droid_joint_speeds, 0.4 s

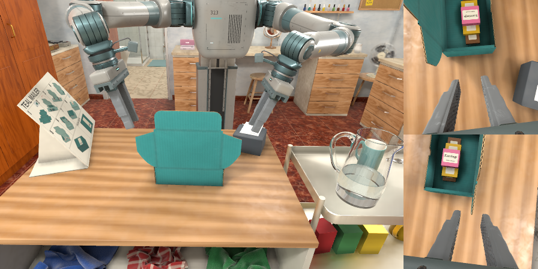R joints 91 50 -94 72 105 -81 -60, 703 -379 235, 1 26 -97, 99 -15 -4, 35. L joints 81 20 -83 77 95 -77 -39, 683 4 196, -6 -34 -94, -100 8 3, 36. Torso joints 702. Base. Camera 1388 -241 547, -88 9 -47, 10 100 1

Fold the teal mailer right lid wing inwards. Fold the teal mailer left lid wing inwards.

[-0.01, 0.01, 0.00, 0.06, -0.03, 0.04, 0.04, 0.73, -0.24, -0.25, 0.45, -0.96, 0.47, 0.01, -1.04, 0.72, 0.000, 0.000, 0.000, 0.000]
